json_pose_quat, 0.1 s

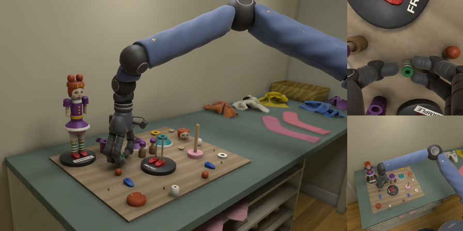R 859 98 19, 1 0 -100, -10 99 0, 19, tips 0 -21 158, 15 20 160, -15 21 160. Camera 290 885 488, 42 -86 -30, -89 -46 6
{"arm": {"position": [0.859, 0.098, 0.019], "rotation": [0.003, -0.052, 0.999, 0.002], "gripper": 0.019, "thumb": [0.000, -0.021, 0.158], "index": [0.015, 0.020, 0.160], "middle": [-0.015, 0.021, 0.160]}}

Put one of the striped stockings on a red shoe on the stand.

{"arm": {"position": [0.859, 0.099, 0.020], "rotation": [0.004, -0.051, 0.999, 0.002], "gripper": 0.018, "thumb": [0.000, -0.019, 0.159], "index": [0.015, 0.018, 0.160], "middle": [-0.015, 0.019, 0.160]}}
